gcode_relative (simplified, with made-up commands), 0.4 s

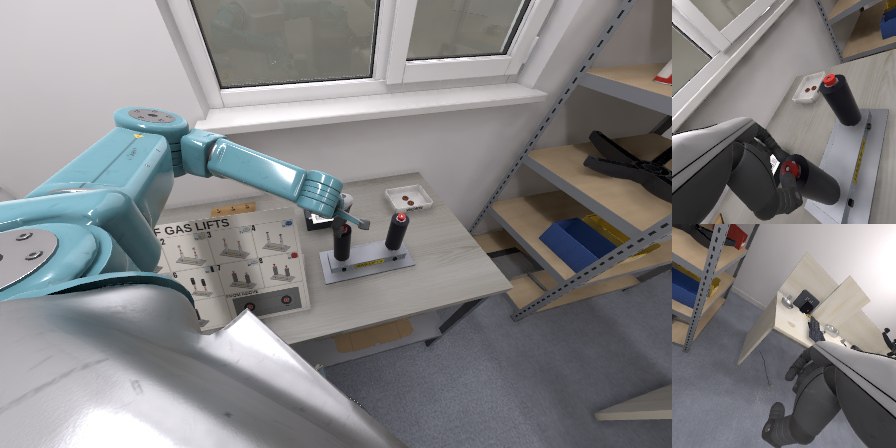R 504 -379 281, 0 0 -100, 41 -91 0, 22, tips 16 21 106, 17 72 108, 6 44 74. L 454 266 186, 0 0 -100, -94 -33 0, 10, tips 17 -28 107, 18 -63 109, 6 -45 63. Base. Head 36 48. Camera 123 46 639, 54 39 -74, 59 -81 0

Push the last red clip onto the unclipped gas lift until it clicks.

T2 G91 G1 X0.4 Y-0.4 Z36.0 A0.0 B0.0 C0.0 S32.3
T2 M100 (thumb) -1.3 14.1 1.3
T2 M100 (index) -2.3 -14.4 -0.3
T2 M100 (middle) 0.0 0.5 8.4
